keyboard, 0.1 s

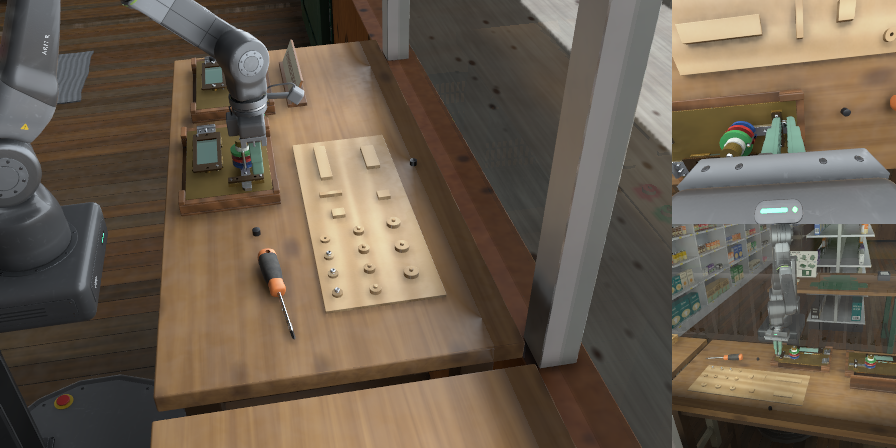R -184 748 1161, 1 100 0, 14 0 -99, 8. Base. Camera 815, -3 61 79, 100 4 0

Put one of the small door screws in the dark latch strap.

> a2 f3 w3 x1
